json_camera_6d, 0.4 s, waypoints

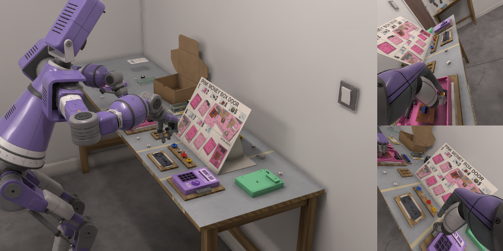R -88 50 2071, 0 90 44, 63 -34 70, 6, tips 15 31 124, 15 62 125, 7 43 74, -10 40 66. L -282 -16 2524, 1 90 44, -78 -27 56, 2, tips 16 -34 124, 16 -59 126, 7 -44 67, -10 -41 59. Base. Camera 1122, 0 -90 -44
{"right": {"position": [-0.088, 0.050, 2.071], "rotation": [-0.779, -0.276, 0.563, 0.627, -0.341, 0.700], "gripper": 0.006, "thumb": [0.015, 0.031, 0.124], "index": [0.015, 0.062, 0.125], "middle": [0.007, 0.043, 0.074], "ring": [-0.010, 0.040, 0.066]}, "left": {"position": [-0.282, -0.016, 2.524], "rotation": [-0.624, 0.347, -0.700, -0.781, -0.270, 0.563], "gripper": 0.002, "thumb": [0.016, -0.034, 0.124], "index": [0.016, -0.059, 0.126], "middle": [0.007, -0.044, 0.067], "ring": [-0.010, -0.041, 0.059]}, "base": [0.000, 0.000, 0.000]}

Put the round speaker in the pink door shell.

{"right": {"position": [-0.088, 0.050, 2.071], "rotation": [-0.779, -0.276, 0.563, 0.627, -0.341, 0.700], "gripper": 0.006, "thumb": [0.015, 0.031, 0.124], "index": [0.015, 0.062, 0.125], "middle": [0.006, 0.043, 0.074], "ring": [-0.010, 0.041, 0.066]}, "left": {"position": [-0.282, -0.015, 2.524], "rotation": [-0.624, 0.347, -0.700, -0.781, -0.270, 0.563], "gripper": 0.004, "thumb": [0.016, -0.033, 0.124], "index": [0.016, -0.060, 0.126], "middle": [0.007, -0.044, 0.067], "ring": [-0.010, -0.041, 0.059]}, "base": [0.000, 0.000, 0.000]}
